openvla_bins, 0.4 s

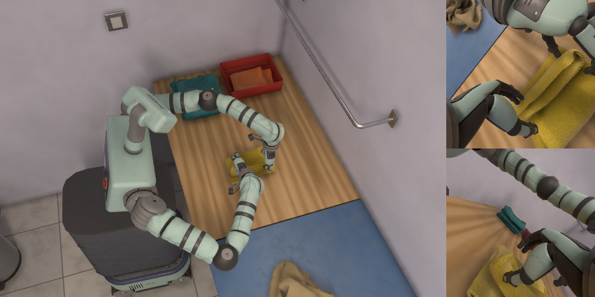R 54 75 1660, -12 13 98, -23 -97 10, 51, tips 12 8 105, 18 71 105, 3 71 105. L 175 45 1682, -13 7 99, -22 -97 4, 50, tips 12 -8 105, 18 -71 105, 3 -71 105. Base. Camera 2265, 0 -57 -82

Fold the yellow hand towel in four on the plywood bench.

128 126 122 126 128 128 209 128 124 128 128 132 128 128 132 128 129 126 122 124 129 127 207 128 132 128 128 124 128 128 124 128 128 128 128
